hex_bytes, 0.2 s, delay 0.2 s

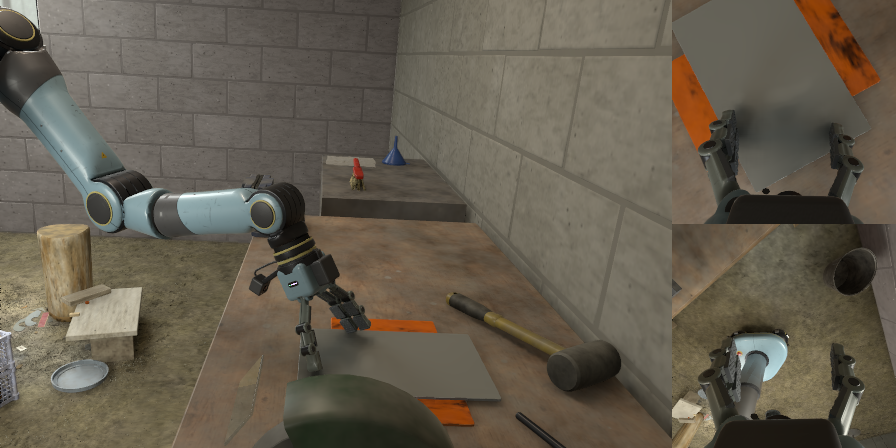R -392 432 337, -2 100 1, -49 0 -87, 104. L 28 417 715, 45 87 -21, -50 5 -87, 104. Camera 433, 2 30 95, 100 -5 0

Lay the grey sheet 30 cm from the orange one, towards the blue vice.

80080180080080080000074B8347B1832866814000
